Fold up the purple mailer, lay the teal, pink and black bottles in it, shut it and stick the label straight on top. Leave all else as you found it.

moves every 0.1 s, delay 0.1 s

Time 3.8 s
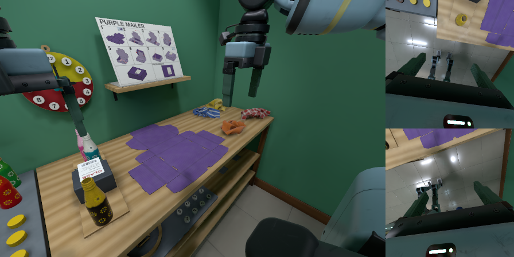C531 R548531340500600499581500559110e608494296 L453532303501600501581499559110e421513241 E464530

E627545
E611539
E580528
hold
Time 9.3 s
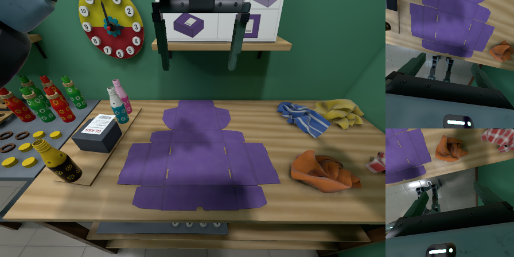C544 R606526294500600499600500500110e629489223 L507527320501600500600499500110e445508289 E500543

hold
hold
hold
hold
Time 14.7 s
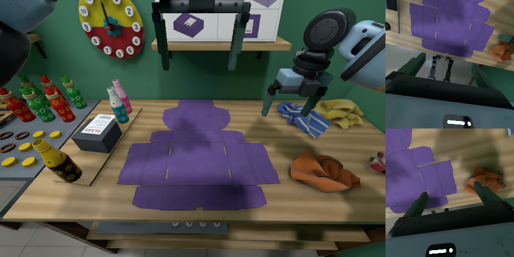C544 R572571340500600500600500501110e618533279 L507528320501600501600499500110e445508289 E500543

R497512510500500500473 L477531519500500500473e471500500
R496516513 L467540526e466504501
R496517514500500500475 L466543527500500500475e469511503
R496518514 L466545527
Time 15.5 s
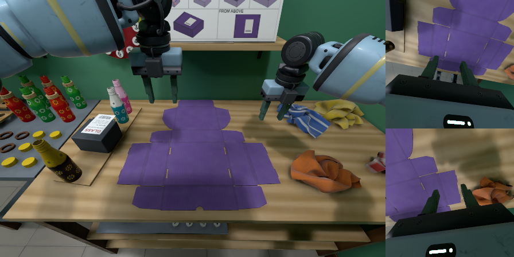C544 R569585351500600500600500501038e610539286 L480562341501600500600499500039e422521292 E500543

R497517515500500500483 L466544527500499500483
R497517514 L466544527
R496518514501500500485 L467544527500500501485
R496518514 L466544526
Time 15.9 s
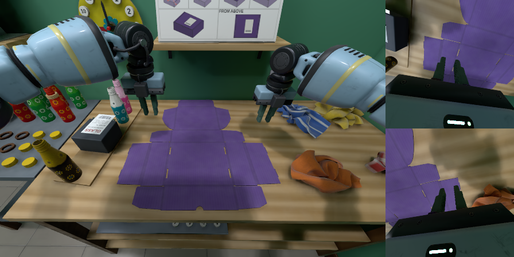C544 R567593357500600500600500501008e604542289 L466581353501600500600499501008e417532293 E500543

R496520513500500500493 L468545525500500500493
R497525511 L475545520
R498531508 L483545514
R500533504 L492540507
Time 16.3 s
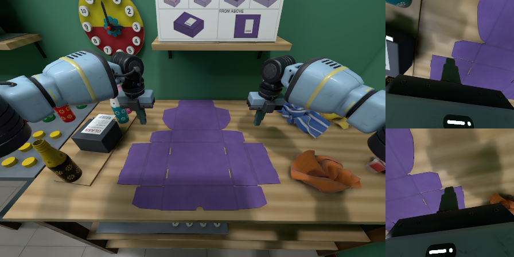C544 R566603362500600499600500501000e598548292 L455601362501600499600499501000e418543294 E500543

R501530501e498511500 L497532503
R500518500 L500518500
hold
R500500500
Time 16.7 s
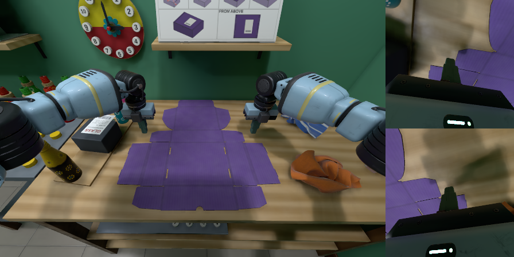C544 R566612362500600500600500501000e597551292 L454610363501600500600499501000e418547294 E500543

hold
R499502500 L500501500
R495511500 L501507500
R491520501 L501514499
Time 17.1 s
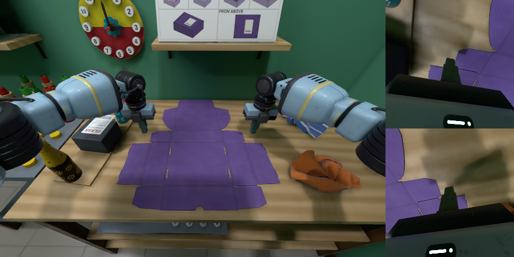C544 R565614362500600500600500501000e597552292 L454611363501600500600499501000e418548295 E500543

R493522501 L501518499
R497518500 L500517500
R500511500 L500510500
hold
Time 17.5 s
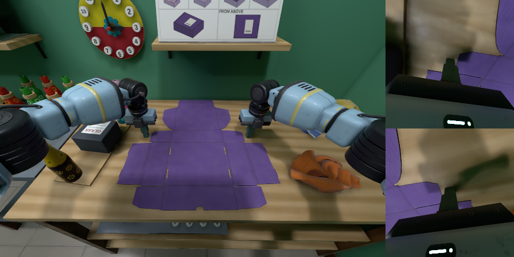C543 R563619363500600500600500501000e595555293 L454617363501600500600499501000e419551295 E500543

hold
hold
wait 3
L501501502
hold
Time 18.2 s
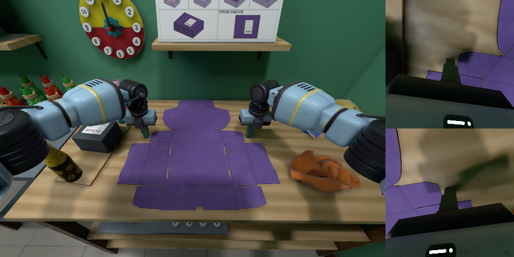C543 R563619363500600500600500501000e594555293 L454617363501600500600499501000e419551295 E500543

hold
hold
L500503501
L500505501
hold
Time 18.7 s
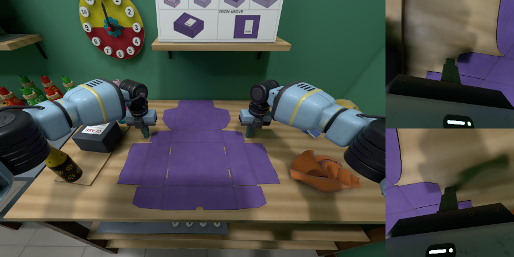C543 R563619363500600500600500501000e594555293 L454618363501600500600499501000e420551295 E500543

hold
R497505499 L504503501
R493501499 L507501501
R490501499500499500500 L510501501500500500500
R490501500 L509501501
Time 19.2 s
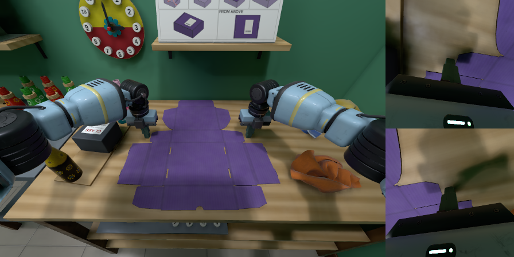C544 R561619362500600500600500501000e594555293 L456618363500600500600500501000e421551295 E500543

L505501500
L503501500
hold
hold
R496496500 L505497500
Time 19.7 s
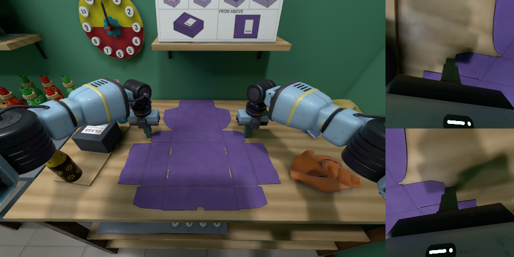C544 R561619362501600500600499501000e593555293 L457618363500600500600500501000e422551295 E500543

R496492500 L506492500
R494485500 L507485500
R492481499 L509481500500501499500e502488501
R489478499e498487502 L511479500e504486502
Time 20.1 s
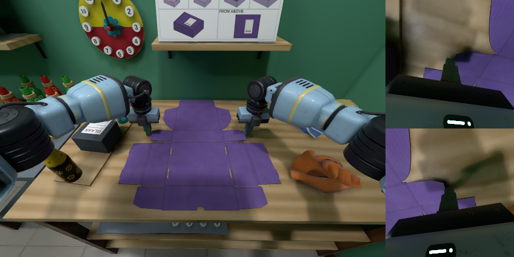C544 R560612362502600500600498501000e594552293 L458611363499600500600501501000e422548295 E500543

R489481500 L511481500
R499495500 L502495500
R510513500 L490513500
R511523500 L489524500
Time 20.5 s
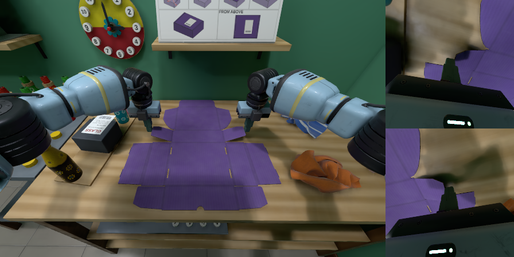C544 R561613362501600500600499502000e594551293 L457612363500600500600500501000e422547295 E500543

R505523500 L495524500
R497515500 L503515499
R493504501500501501500 L507504500500500499500
R491491500500501504500 L509492500500500496500
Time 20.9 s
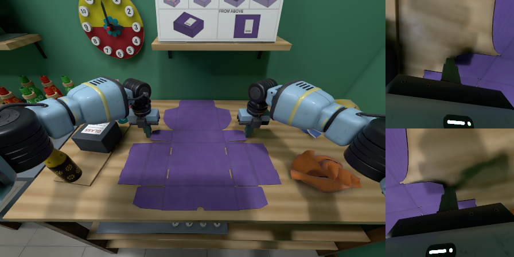C544 R561618362500600500600500501000e594554293 L457617363500600500600500501000e422550295 E500543

R489484499500500509500 L512484500500500491500
R484479500500499515500 L516478500500500485500
R479478500500499519500 L521477500500500481500
R474478500500499521500 L526479500500500479500
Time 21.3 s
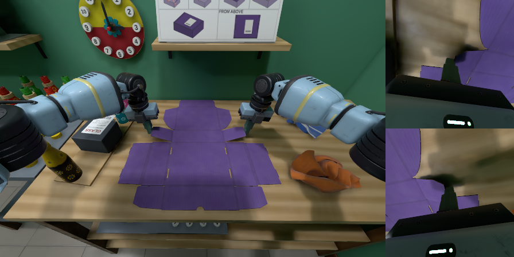C543 R557610363482598500598518501000e597553292 L461608363518598500598482501000e417549295 E500543

R470482500500500521500 L531483500501500479500
R469487500500500516500e500502500 L532487501501500483500
R469488500500500511500e495499502 L530487501500500489500
R467493499500500506500 L532493500500500495500
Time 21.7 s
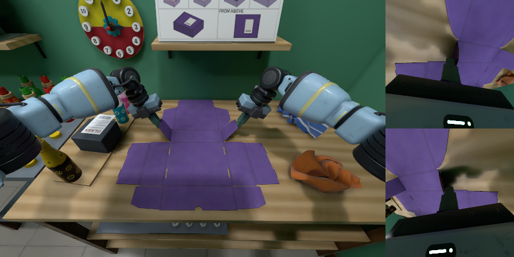C544 R544603362460592499592540501000e597554291 L474602363541591500591459501000e417550294 E500543

R467501500 L533501500500500498500
R468509501 L532508501
R469515500 L530514500
R472519500 L528518500
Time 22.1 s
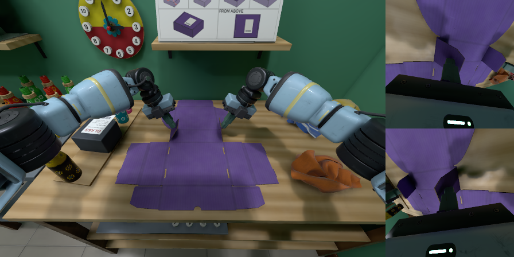C544 R528606362458591499591542501000e589556294 L489605363542591500591458501000e426552296 E500543

R474520500 L527520500
R478519500 L523519500
R480516500 L520516500
R488515500 L512514500
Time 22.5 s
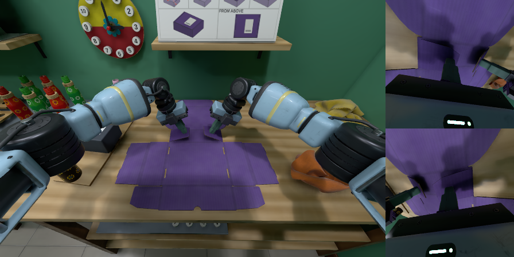C544 R520613362458591499591542501000e581560295 L498612363542591500591458501000e436556297 E500543

R495511500 L504511500
R508497500 L491497501
R520483500e518489499 L480486500
R532472501e526482498 L468475501
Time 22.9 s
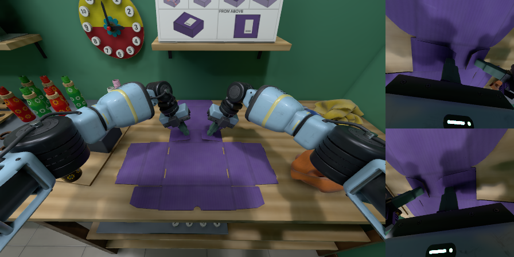C544 R524611362458591499591542501000e584559294 L494609363542591500591458501000e433555296 E500543

R539470499500500498500 L461470499500500502500
R548479497500500487500 L452479497500500513500
R552489494500500477500 L447489493500500523500e482473498
R541496480500500479500 L458496479499500521500
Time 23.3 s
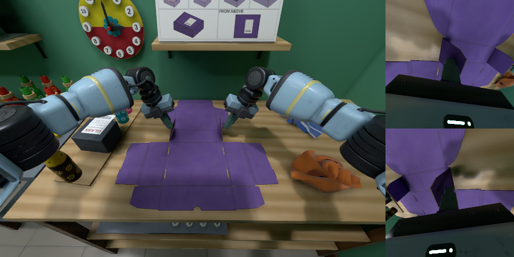C544 R542604361474597500597526501000e594551293 L476602362526597501597474501000e422547295 E500543

R528500464500500487500 L471500464499500513500
R521503453499500492500 L480503453500500508500
R518503447499500495500e543498477 L483502447500500505500
R517503444499500495500 L484503444499500505500
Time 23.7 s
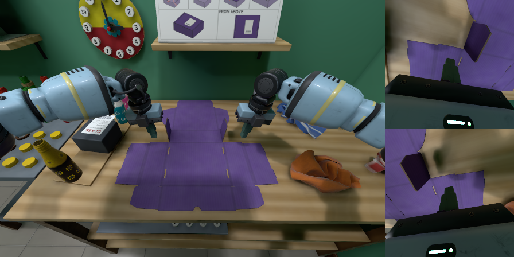C544 R552604343489599500599511501000e611549285 L466603343512599501599488501000e404543289 E500543

R516503443499500495500 L484504443499500505500e465493480
R516503444500500496500 L485502444500501504500
R516504444500500496500 L484503444499500504500
R516506443499500496500 L484505444499500505500
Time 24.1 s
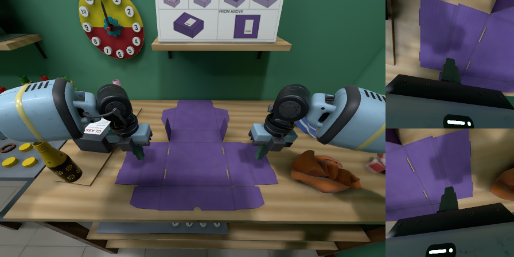C544 R560606319496600501600504501000e626549273 L459604319505600501600495501000e390541280 E500543

R515508445499500496500 L486507445499500504500
R510514455499500497500e517502480 L491513455499500503500e485503486
R504520470 L496520469e492506493
R501518484 L499518484
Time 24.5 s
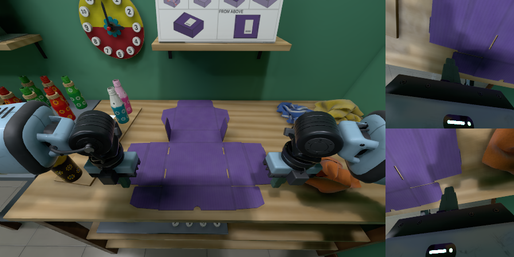C544 R565612299500600500600500501000e634550264 L455611299500600500600500501000e383542274 E500543

R500509494 L500509494
hold
hold
R498501500 L500501500
R493507499 L498507501
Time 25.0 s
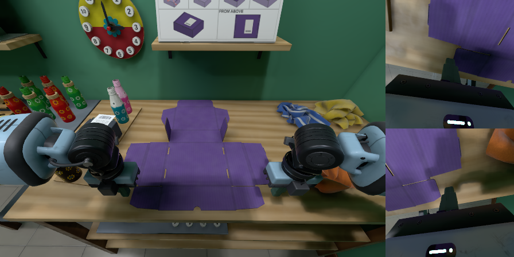C544 R565613298500600500600500501000e634551264 L455612298500600500600500501000e383543274 E500543

R488514499 L495513501
R491516499 L496516500
R497515499 L498516500
R500510500 L500510500
